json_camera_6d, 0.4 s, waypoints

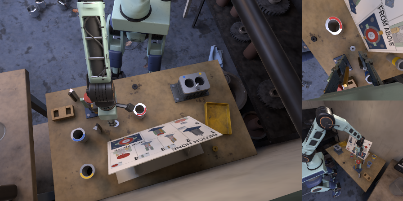R -164 69 850, -7 35 94, 10 94 -34, 48. Base. Camera 1765, 7 -35 -94
{"arm": {"position": [-0.164, 0.069, 0.850], "rotation": [0.992, -0.070, 0.101, 0.101, 0.935, -0.340], "gripper": 0.048}, "base": [0.000, 0.000, 0.000]}

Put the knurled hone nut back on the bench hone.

{"arm": {"position": [-0.169, 0.106, 0.949], "rotation": [0.938, -0.296, 0.182, 0.340, 0.886, -0.315], "gripper": 0.048}, "base": [0.000, 0.000, 0.000]}
